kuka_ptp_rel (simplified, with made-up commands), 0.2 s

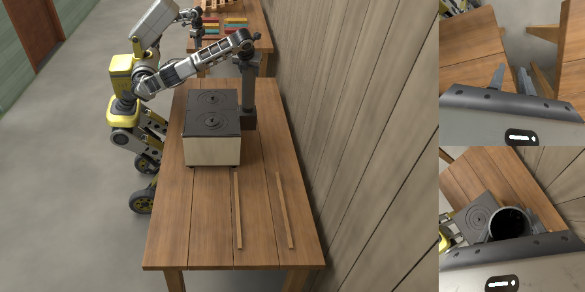R joints 141 42 -125 54 -38 95 130, 517 -313 411, 24 43 -87, 88 -48 0, 57. L joints 132 87 -111 115 -79 108 -3, 329 400 203, 0 0 -100, 54 84 0, 30. Torso joints 226. Base. Camera 275 -1461 1065, 7 73 -68, 99 -10 -1

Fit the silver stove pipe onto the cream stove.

R: PTP_REL {A1 -0.92, A2 -2.80, A3 -0.49, A4 -1.65, A5 -0.78, A6 1.13, A7 0.36}
R: GRIP(46.8)
L: PTP_REL {A1 0.02, A2 -0.01, A3 0.02, A4 0.04, A5 0.02, A6 0.03, A7 0.06}
